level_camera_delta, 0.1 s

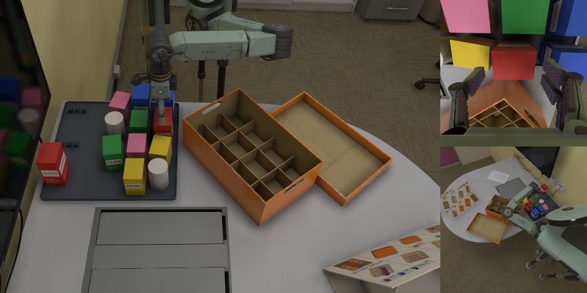R -121 939 873, 0 100 0, -5 0 100, 90. Base. Camera 1098, 5 79 62, 100 -6 0

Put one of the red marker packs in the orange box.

R500528500500501500500 B500500500
